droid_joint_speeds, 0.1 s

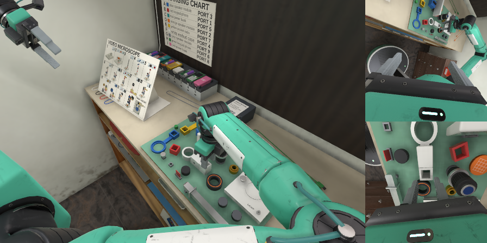R joints 111 60 -117 113 -83 79 -30, 520 -322 79, -3 0 -100, 98 -18 -3, 36. L joints 104 57 -57 122 -55 80 -110, 406 145 406, 13 -64 -76, -17 -77 62, 110. Torso joints 586. Camera 132 -470 651, 62 40 -68, 52 -85 -3

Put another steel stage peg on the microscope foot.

[-0.01, -0.55, 0.03, 0.24, -0.05, -0.17, 0.90, 0.67, 0.01, -0.01, 0.00, -0.01, 0.01, 0.01, 0.00, 0.00, -0.007]
